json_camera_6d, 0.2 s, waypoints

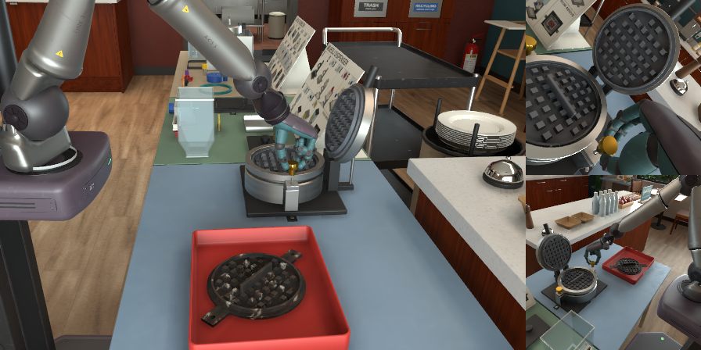R 68 -26 1090, -2 90 43, 88 -19 43, 20, tips 15 28 124, 25 63 126, 6 62 125, -10 43 56, -22 42 51. Base. Camera 581, 2 -90 -44
{"arm": {"position": [0.068, -0.026, 1.090], "rotation": [-0.471, -0.391, 0.791, 0.882, -0.186, 0.433], "gripper": 0.020, "thumb": [0.015, 0.028, 0.124], "index": [0.025, 0.063, 0.126], "middle": [0.006, 0.062, 0.125], "ring": [-0.010, 0.043, 0.056], "little": [-0.022, 0.042, 0.051]}, "base": [0.000, 0.000, 0.000]}

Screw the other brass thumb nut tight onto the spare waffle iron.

{"arm": {"position": [0.068, -0.020, 1.093], "rotation": [-0.470, -0.391, 0.791, 0.882, -0.186, 0.432], "gripper": 0.006, "thumb": [0.018, 0.049, 0.118], "index": [0.022, 0.052, 0.123], "middle": [0.006, 0.055, 0.122], "ring": [-0.010, 0.043, 0.056], "little": [-0.021, 0.041, 0.051]}, "base": [0.001, 0.000, 0.000]}
